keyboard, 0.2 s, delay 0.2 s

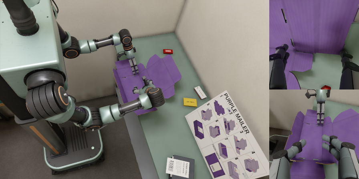R 131 985 598, -21 71 68, 89 -15 43, 40, tips 0 -30 146, 12 28 146, -12 28 146. L 94 1108 839, 27 96 -12, -25 19 95, 126, tips 0 77 145, 12 -74 147, -12 -74 147. Base. Camera 1136, 8 86 50, 100 -10 0

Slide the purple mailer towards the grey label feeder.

L> d4 r1 s16 l2
